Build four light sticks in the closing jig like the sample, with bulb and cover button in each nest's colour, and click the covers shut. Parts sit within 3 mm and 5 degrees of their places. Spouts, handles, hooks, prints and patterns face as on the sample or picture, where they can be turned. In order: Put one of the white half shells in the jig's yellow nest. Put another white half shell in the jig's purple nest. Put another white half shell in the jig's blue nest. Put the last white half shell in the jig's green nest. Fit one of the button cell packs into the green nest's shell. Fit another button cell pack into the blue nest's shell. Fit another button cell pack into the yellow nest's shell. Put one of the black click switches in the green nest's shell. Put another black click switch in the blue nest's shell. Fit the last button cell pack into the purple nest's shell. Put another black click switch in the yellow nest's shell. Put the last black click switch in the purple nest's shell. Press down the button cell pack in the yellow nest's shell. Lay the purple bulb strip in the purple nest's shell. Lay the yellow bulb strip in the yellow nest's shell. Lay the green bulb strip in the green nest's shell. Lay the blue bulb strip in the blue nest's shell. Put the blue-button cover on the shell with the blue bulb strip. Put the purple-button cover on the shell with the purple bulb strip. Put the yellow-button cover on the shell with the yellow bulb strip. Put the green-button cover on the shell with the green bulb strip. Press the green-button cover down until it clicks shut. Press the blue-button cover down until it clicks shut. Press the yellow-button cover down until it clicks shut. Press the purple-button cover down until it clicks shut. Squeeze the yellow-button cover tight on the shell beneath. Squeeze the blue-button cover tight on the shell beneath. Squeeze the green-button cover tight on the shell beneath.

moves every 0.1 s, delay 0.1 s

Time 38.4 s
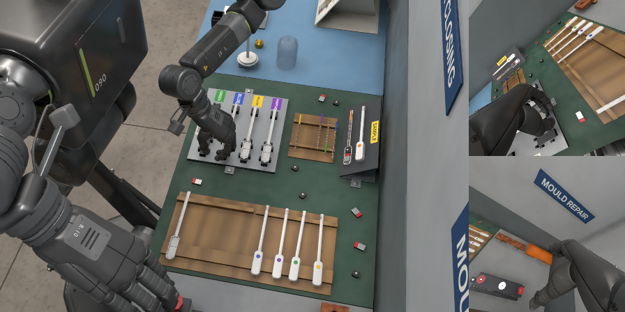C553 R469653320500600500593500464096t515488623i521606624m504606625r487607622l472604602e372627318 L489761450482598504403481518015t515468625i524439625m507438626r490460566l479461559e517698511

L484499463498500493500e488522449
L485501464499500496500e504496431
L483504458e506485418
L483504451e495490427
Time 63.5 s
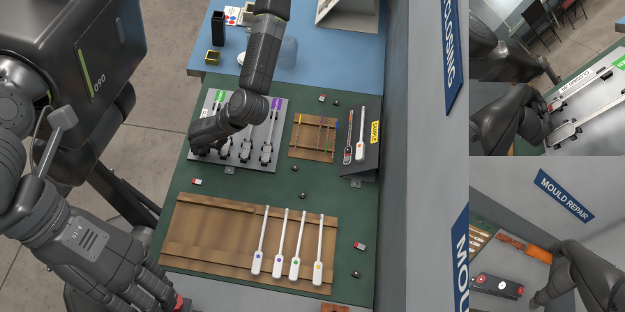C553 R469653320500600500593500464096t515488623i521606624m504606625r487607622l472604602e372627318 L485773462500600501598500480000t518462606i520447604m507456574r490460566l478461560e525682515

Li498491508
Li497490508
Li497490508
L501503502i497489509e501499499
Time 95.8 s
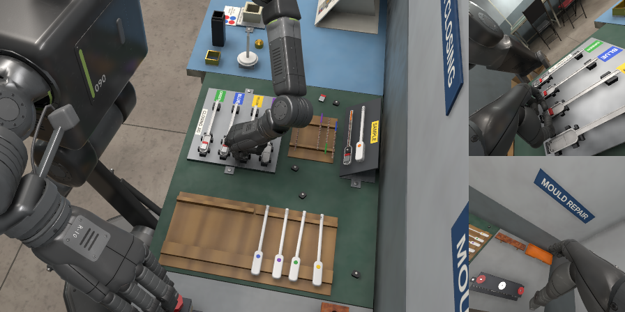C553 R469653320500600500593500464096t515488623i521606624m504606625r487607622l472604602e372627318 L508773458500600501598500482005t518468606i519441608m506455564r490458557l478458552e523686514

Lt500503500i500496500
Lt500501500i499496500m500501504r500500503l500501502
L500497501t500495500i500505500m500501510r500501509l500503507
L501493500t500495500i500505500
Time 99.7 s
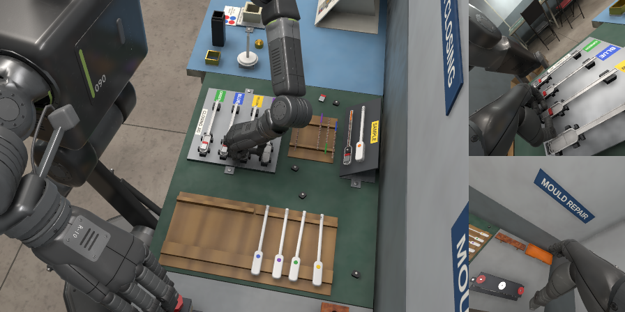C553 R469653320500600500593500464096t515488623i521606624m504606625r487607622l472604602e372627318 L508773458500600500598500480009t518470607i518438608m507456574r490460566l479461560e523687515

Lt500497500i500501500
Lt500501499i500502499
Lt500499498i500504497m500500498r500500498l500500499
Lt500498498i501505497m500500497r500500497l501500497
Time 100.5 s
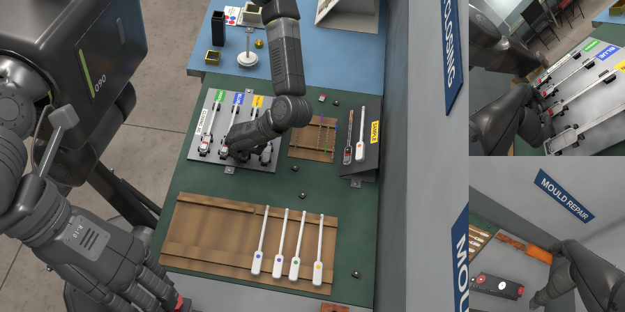C553 R469653320500600500593500464096t515488623i521606624m504606625r487607622l472604602e372627318 L508773458500600500598500480003t518467606i519442608m507456571r490460563l479461557e523687515

L500497501495500501500i501505498m500500497r500500497l500500498e499496506
L501497501495500501500
L500496501496500501500m500500497r499499498l500499498
hold
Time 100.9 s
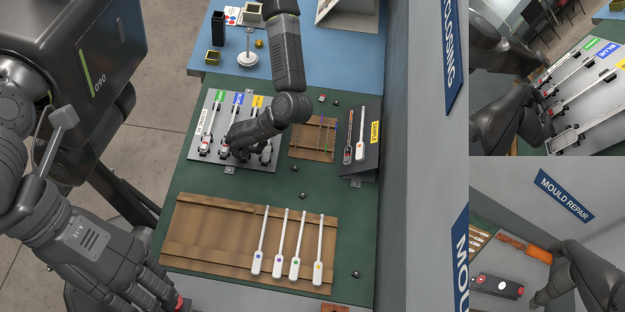C553 R469653320500600500593500464096t515488623i521606624m504606625r487607622l472604602e372627318 L508772458499600495598500480003t518467607i519442608m507456567r491460560l479461554e522685517

hold
L501499500499500500500m500499499r500499499l500499499
hold
hold
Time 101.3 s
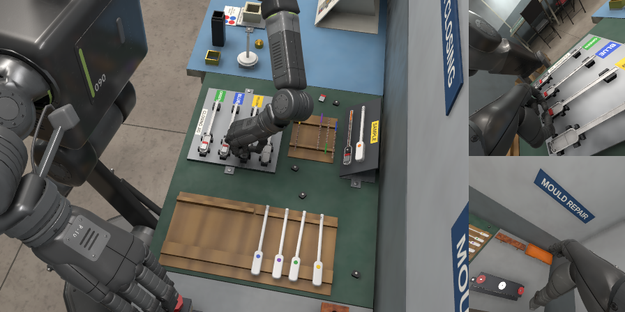C553 R469653320500600500593500464096t515488623i521606624m504606625r487607622l472604602e372627318 L508771458499600493598500480003t518467607i519442608m507456565r490459559l478460553e522685518

hold
L500500501503500500500
L500500500505500499500
L500500499507500499500
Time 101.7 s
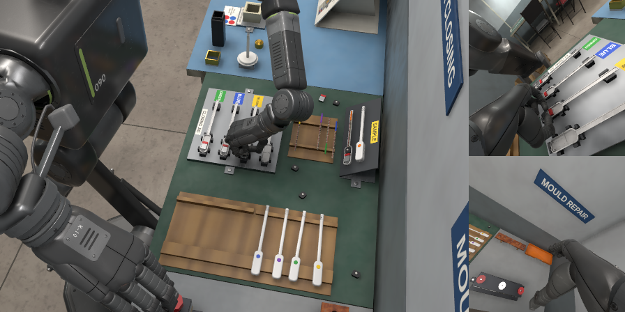C553 R469653320500600500593500464096t515488623i521606624m504606625r487607622l472604602e372627318 L508771458499600494598500480003t518467607i519442608m507455565r490458558l478459552e522685518

L500499500507500499500
L501499500
hold
L501500501
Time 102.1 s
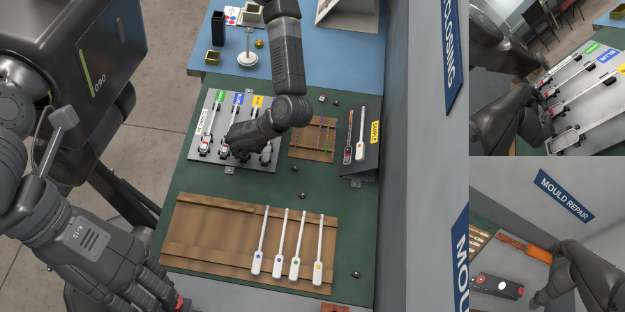C553 R469653320500600500593500464096t515488623i521606624m504606625r487607622l472604602e372627318 L508771458500600502598500480003t518467607i519442608m507455565r490458558l478459552e524685514

hold
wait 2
L500501501495500501500
L500502502490500501500
L500503502492500501500
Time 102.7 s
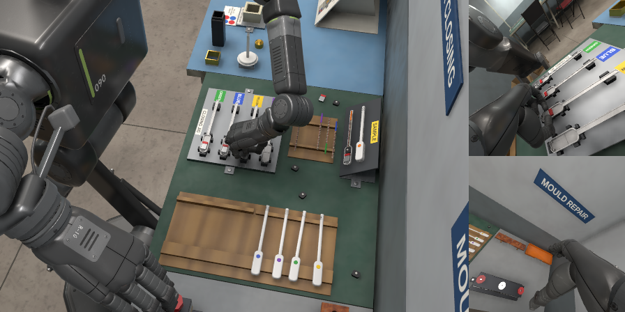C553 R469654320500600500593500464096t515488623i521606624m504606625r487607622l472604602e372627318 L508772458499600498598500480003t518467607i519442608m507455565r490458558l478459552e523686515

L500503501496500501500i500503498
Lt500499499i500501499
Lt500501500i500499500
Lt500502500i500499500
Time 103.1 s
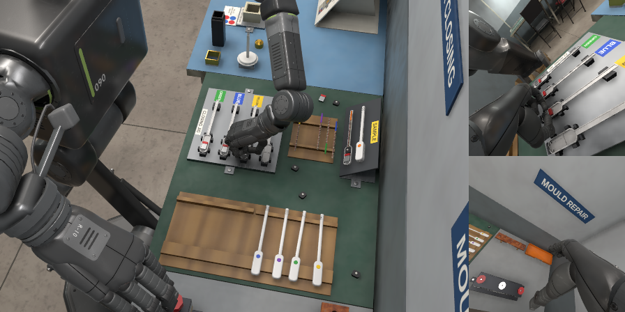C553 R469653320500600500593500464096t515488623i521606624m504606625r487607622l472604602e372627318 L508773458498600492598500480003t518467606i519442608m507455565r490458558l478459552e522686518

Lt500503500i500498500
L500500501t500505501i499493500m500501503r500500502l500500502
Lt500503500m500501505r500501504
Lm500500506l501502505
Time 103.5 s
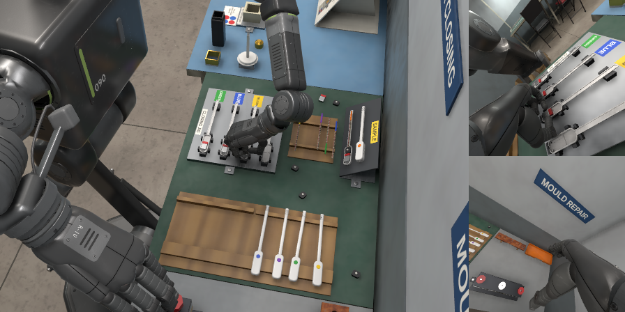C553 R469653320500600500593500464096t515488623i521606624m504606625r487607622l472604602e372627318 L508773458498600492598500480008t518470607i519439608m507456565r490458558l478459552e522686518

Lm500500506r500500504
Lr500499503l500500503
Lm500500503r500500502l500500502
L501497500r500500502l500500502
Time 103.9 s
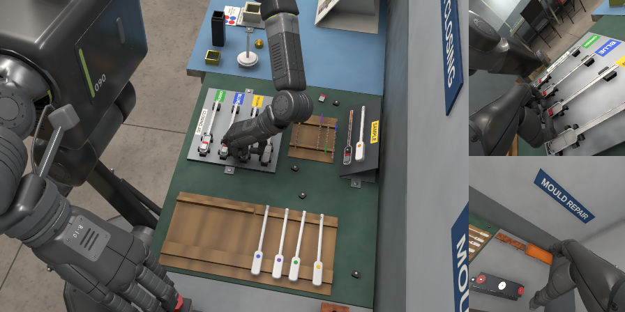C553 R469653320500600500593500464096t515488623i521606624m504606625r487607622l472604602e372627318 L508773458498600492598500480011t518472606i518434608m507456573r490459564l479460558e522686518

L501494500
L502488498499499500500r500501501
L505484494498497499500t499501500i499499499r500501501
L513483483496491497500
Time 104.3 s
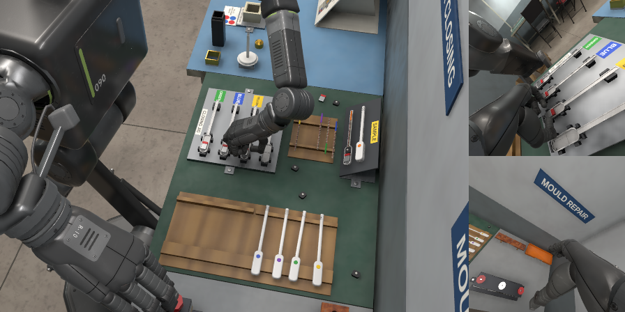C553 R469653320500600500593500464096t515488623i521606624m504606625r487607622l472604602e372627318 L508770457499600491598500481012t518472606i518434608m507456574r490459565l479461559e522685518

L522485472494484495500
L531490460492479494500e505497492
L537493452491476493500
L540497448491475492500
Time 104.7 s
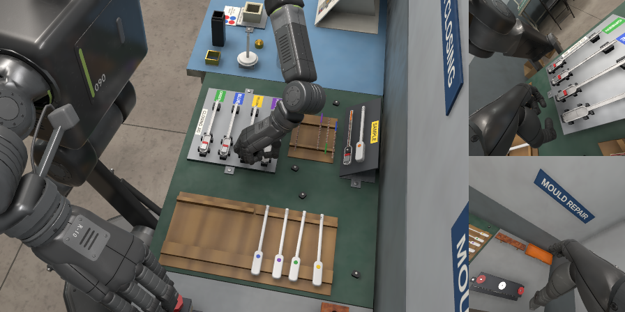C553 R469653320500600500593500464096t515488623i521606624m504606625r487607622l472604602e372627318 L518765445508598484600492504013t517473606i517433607m507456574r490460566l479461559e523683518

L539499448492475492500
L539500447492475493500
L539500447492475494500e505507471
L539500447492476495500e504507468
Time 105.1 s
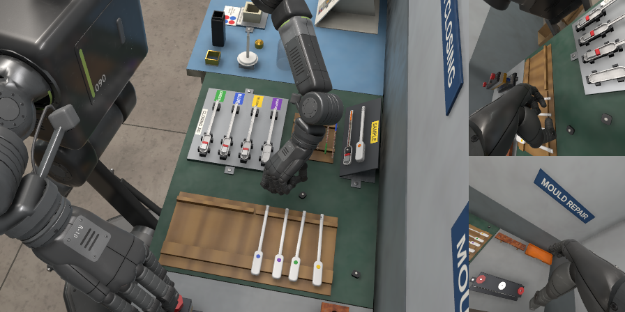C553 R469653320500600500593500464096t515488623i521606624m504606625r487607622l472604602e372627318 L532764426522595480593486535013t517473606i517433607m507456574r490460566l479461559e525686509

L539500447491476495500e503507465
L539502447491477495500
L540505448490477495500
L538509450490478496500
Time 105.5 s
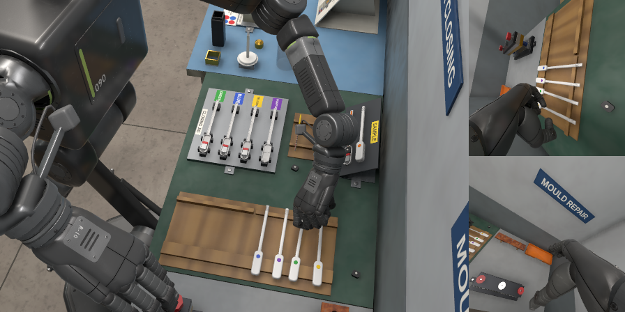C553 R469653319500600500593500464096t515488623i521606624m504606625r487607622l472604602e372627318 L551764401536591479573487567013t517473606i517433607m507456574r490460566l479461559e526689495

L534512454490479496500
L529515460490480496500
L524515467490482495500
L517514477491485496500
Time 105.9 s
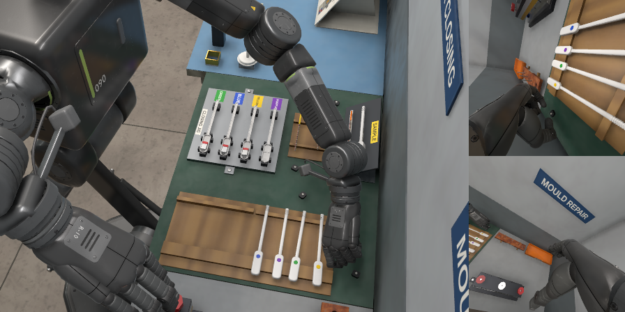C553 R469654319500600500593500464096t515488623i521606624m504606625r487607622l472604602e372627318 L564769383546586479550494587013t517473606i517433607m507456574r490460566l479461559e522695477

L512510484493489496500
L507507492496493497500
L503503496
L501501499499499499500
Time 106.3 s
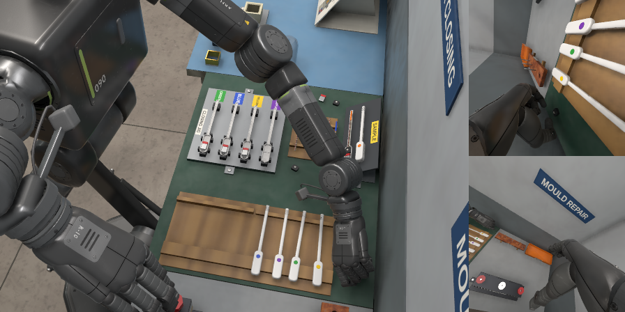C553 R469654320500600500593500464096t515488623i521606624m504606625r487607622l472604602e372627318 L569773377552583479538500593013t517473606i517433607m507456574r490460566l479461559e517699469

hold
hold
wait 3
L500499502
L499499502e504497502
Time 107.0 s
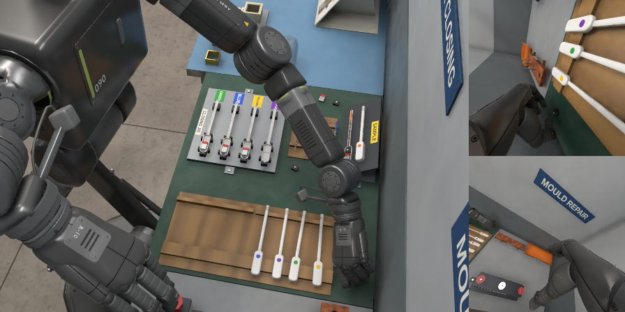C553 R469654320500600500593500464096t515488623i521606624m504606625r487607622l472604602e372627318 L569773377553582479537500593013t517473606i517433607m507456574r490460566l479461559e517700468

hold
hold
hold
hold
L500502501
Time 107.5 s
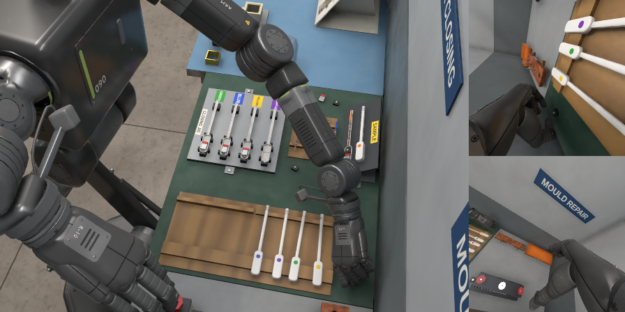C553 R469653320500600500593500464096t515488623i521606624m504606625r487607622l472604602e372627318 L569773377553582479537500593013t517473606i517433607m507456574r490460566l479461559e518699469

L501505501
L501509501
L500509500
L499508500
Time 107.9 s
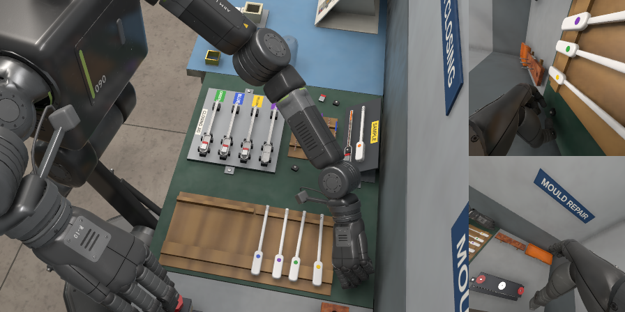C553 R469654320500600500593500464096t515488623i521606624m504606625r487607622l472604602e372627318 L569776377553582479537500593013t517473606i517433607m507456574r490460566l479461559e516700467

L500505501
L500503502
hold
hold
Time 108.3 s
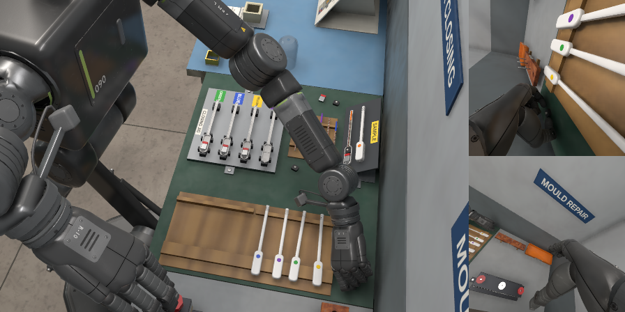C553 R469653320500600500593500464096t515488623i521606624m504606625r487607622l472604602e372627318 L569778377553582479537500593013t517473606i517433607m507456574r490460566l479461559e514702465

Lt501495500i501505500
L500500500
hold
Li500504500
Li500504500
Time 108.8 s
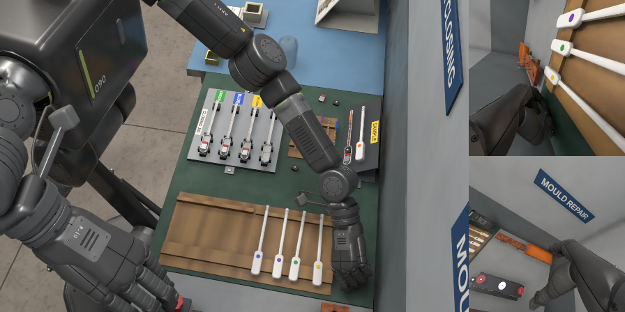C553 R469654320500600500593500464096t515488623i521606624m504606625r487607622l472604602e372627318 L569778377553582479537500593007t518468606i518438607m507456574r490460566l479461559e514702464

Lt500498500i500504500
Lt500497500i500505500
Lt500500499i500501500
Lt501498498i501502498m500500498r500500498l500500499
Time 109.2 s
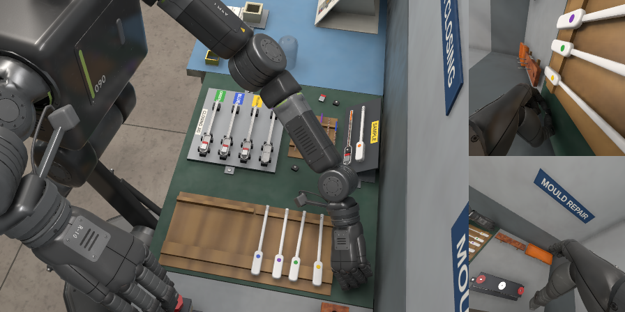C553 R469653320500600500593500464096t515488623i521606624m504606625r487607622l472604602e372627318 L569778376553582478537500593004t517467607i518441608m507456574r490460566l479461559e514702464

Li501503498m500500497r500500497l501500497
Lt501496499m500500497
Lt500497499i500504499m500500497r500500497
Lm500500497r500500497l500500498
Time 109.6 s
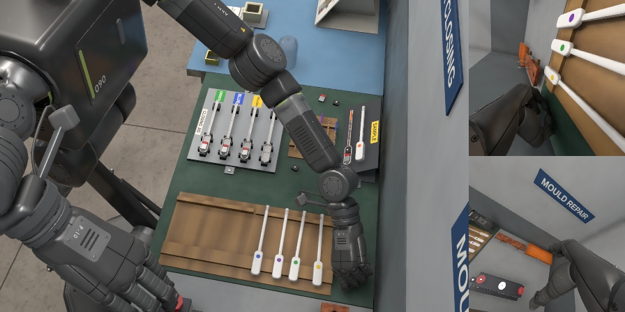C553 R469653320500600500593500464096t515488623i521606624m504606625r487607622l472604602e372627318 L569778377553582479537500593003t518467606i519441607m507456571r490460563l479461557e514702464

Lm500500497l500500498
Lm500500497r500500497l500500498
hold
L499500502501498502500m500500497r500499498l500499498
L498500502502495505500
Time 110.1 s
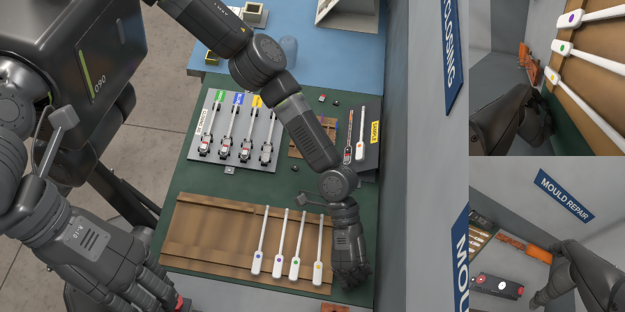C553 R469654320500600500593500464096t515488623i521606624m504606625r487607622l472604602e372627318 L569778377553582479537500593003t518466606i518441607m507456567r490460560l479461554e514702465

L495500503503488510500
L492500503504481516500r499499499l500499499
L490499505504475521500
L488499506502471526500
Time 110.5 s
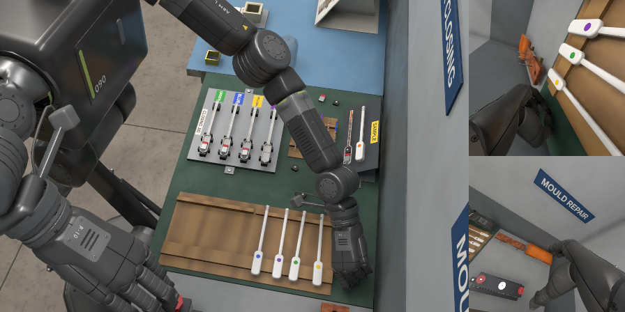C553 R469654320500600500593500464096t515488623i521606624m504606625r487607622l472604602e372627318 L567778378545589489523500597003t518466606i518441608m507456565r490459558l479459553e517699464

L488499507500469528500t500498499r500499500
L489500507497470527500t500499500i501503499m500500501r500499501l500500501e504495501
L492500506497477520500m500500502l501501502
L495500504497485512500r500500502
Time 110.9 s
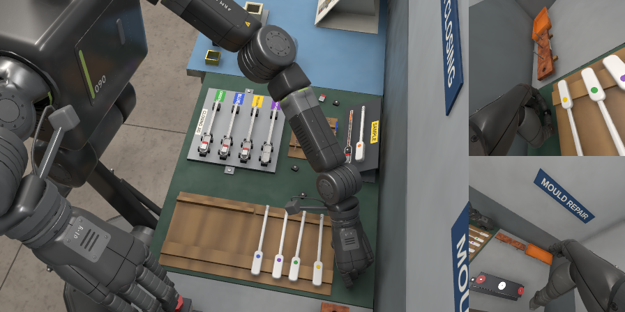C553 R469654319500600500593500464096t515488623i521606624m504606625r487607622l472604602e372627318 L561778381511599502482500598003t518466606i518441608m507456565r490458558l478459552e519695464

L497499503498493506500m500500502
L498497502
L499491501500499500500
L498484502501499500500
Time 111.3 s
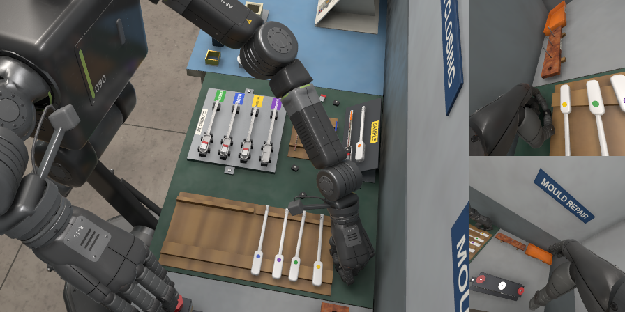C553 R469654320500600500593500464096t515488623i521606624m504606625r487607622l472604602e372627318 L559778382500600500469500595003t518467606i519441608m507456567r490458560l479460554e520695466

L493478509502496501500e513485522
L484474519503492502500e515486535
L474476531504488502500e512491547
L467480540504485502500e507496551
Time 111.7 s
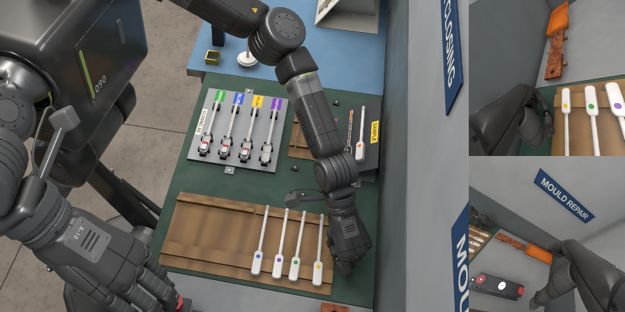C553 R469654319500600501593500464096t515488623i521606624m504606625r487607622l472604602e372627318 L556771385499600503464497593003t518467606i519442608m507456568r490458560l479460554e525690474

L462487545504483503500t500497499i500504498e501501549
L461492546504482503500m500500499e496505546
L461495547504482503500t500496498r500500499l500500499e492508542
L460498548504482503500i501504498m500500498r500500498l500499499e489509540
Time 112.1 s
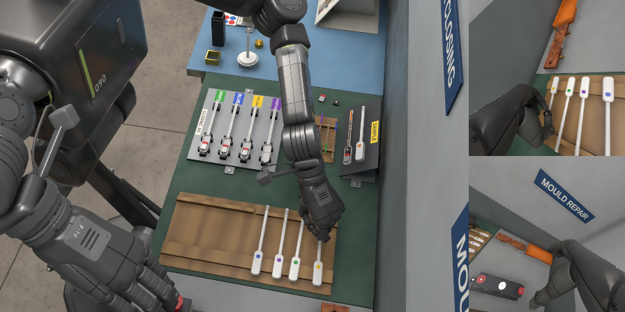C553 R469653320500600500593500464096t515488623i521606624m504606625r487607622l472604602e372627318 L542765402495600507444492583003t518467607i518442608m507456567r490458560l479460554e526690494

L460500548503482503500e486509539
L460501547502483503500m500500498r500499498l500499499e484510537
L459501548501482502500t501496498e482510537
L460500548501482501500e480509536
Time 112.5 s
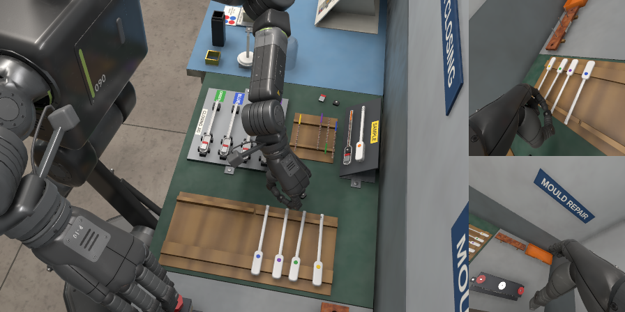C553 R469653320500600500593500464096t515488623i521606624m504606625r487607622l472604602e372627318 L526764421490599509426487566003t517467607i519442608m507456565r490458558l478459553e521693510

L460501549500482500500e477508535
L460501549500483499500e475507535
L460503549500483499500e473507533
L461505547499483498500e472506530
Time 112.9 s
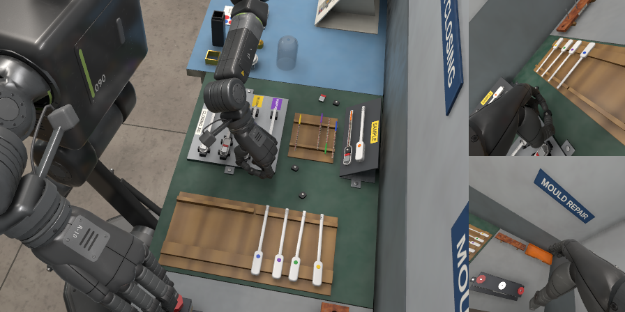C553 R469653320500600500593500464096t515488623i521606624m504606625r487607622l472604602e372627318 L510764440489599505412488546003t518467607i519442608m507456565r490457557l478459552e512697525

L461507546499483497500
L463508543499483496500
L467508539500483496500
L473507533500484495500
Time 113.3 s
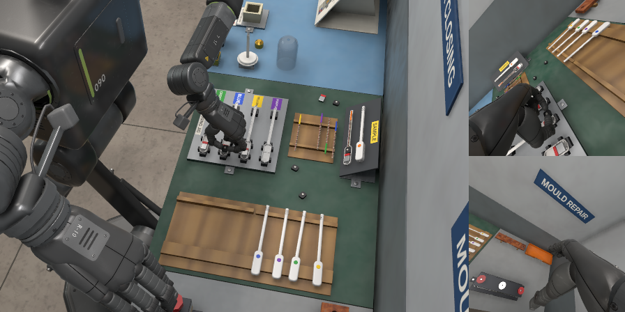C553 R469653320500600500593500464096t515488623i521606624m504606625r487607622l472604602e372627318 L496766456492600502404492527003t518467607i519442608m507456565r490457557l478459552e500699537

L480506525500486495500e482508507
L485505518500489496500t500497499i500503499m500500501e488507502
L492504510500492498500m500500502r500501501l501501501
L496502506r500501502l501501502
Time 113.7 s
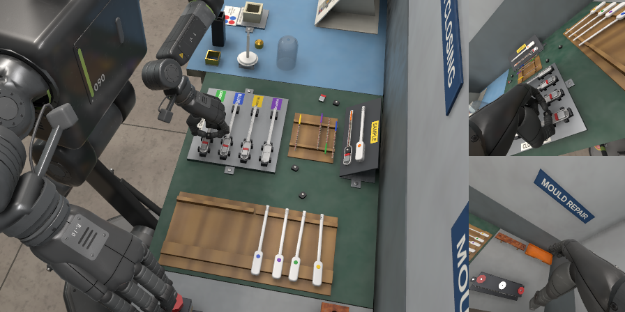C553 R469653320500600500593500464096t515488623i521606624m504606625r487607622l472604602e372627318 L486769468498600500400498506003t518467607i519442608m507456565r490457557l478459552e492702541

L500501502500498500500m500500502
Lt500497498r500500502
L501500500
hold
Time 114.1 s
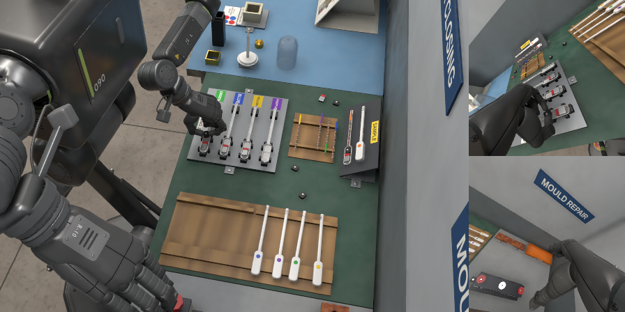C553 R469653320500600500593500464096t515488623i521606624m504606625r487607622l472604602e372627318 L484770470500600500400500500003t518467607i518442608m507456567r490458560l479460554e490703541

hold
hold
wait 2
L502500500
hold
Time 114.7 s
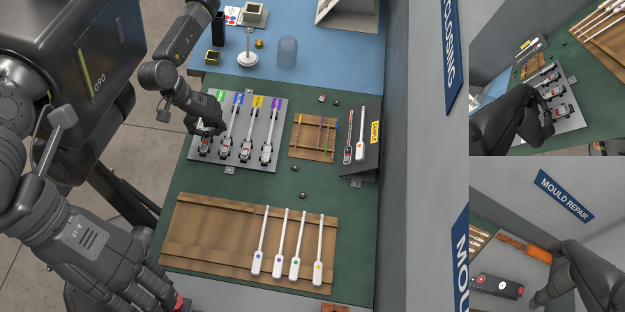C553 R469653320500600500593500464096t515488623i521606624m504606625r487607622l472604602e372627318 L484770470500600500400500501003t518467607i518442608m507456567r490458560l479460554e490703541

hold
hold
L501500500500502500500
L501501500500504500500
L501503499500508500500
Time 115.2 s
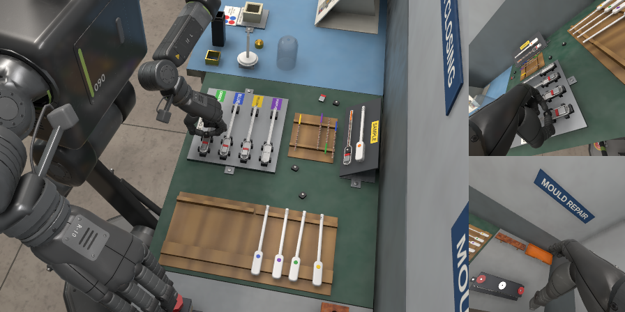C553 R469653320500600500593500464096t515488623i521606624m504606625r487607622l472604602e372627318 L485770470500600500400500501003t518467607i518442608m507456567r490458560l479460554e491703541

L501505499500512500500
L501505499500511500500
L500504500500507500500
L501503499
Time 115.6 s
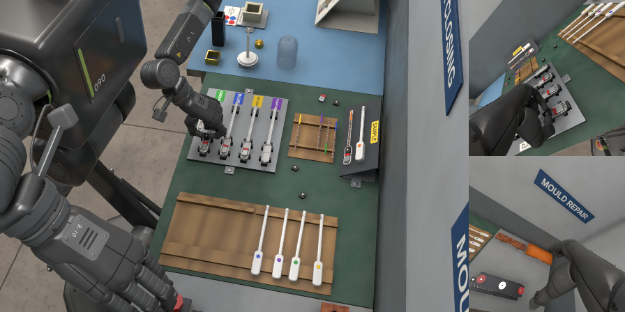C553 R469653320500600500593500464096t515488623i521606624m504606625r487607622l472604602e372627318 L485772470500600500401500515003t518467607i518442608m507456567r490458560l479460554e491700542

L501503500500501500500t500498499i501502499
Lt500499500i500501500
Lt500501500i500499500
L501500500t500502500
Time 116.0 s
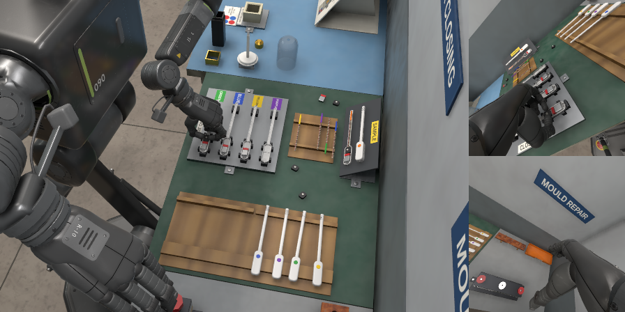C553 R469653320500600500593500464096t515488623i521606624m504606625r487607622l472604602e372627318 L485773470500600500401500517003t518467607i519442608m507456567r490458560l479460554e491700543

Lt500503500i500497500
Lt500505500i499494500m500500503r500500502l500500502
Lt500503500m500501505r500502503l500502503
Lm499500505r500502503
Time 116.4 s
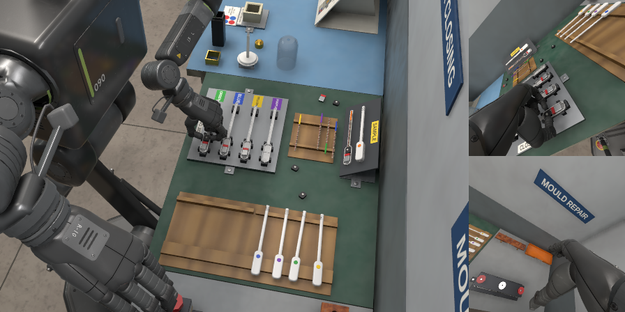C553 R469653320500600500593500464096t515488623i521606624m504606625r487607622l472604602e372627318 L485773470500600500401500517009t518471607i518438608m507456569r490458561l479460555e491700542

Lm499500504r500501503l500501503
Lt500499500
Lr500500502
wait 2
L501498500
L501495501
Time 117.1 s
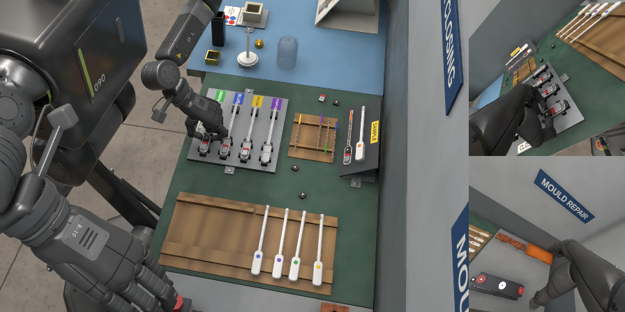C553 R469653320500600500593500464096t515488623i521606624m504606625r487607622l472604602e372627318 L485773470500600500401500517010t518471607i517435608m506457574r490460566l478461559e491700542

L504490502500499500500
L509485503500497501500t499501500i500499500
L521484507500492503500
L534487513500486505500
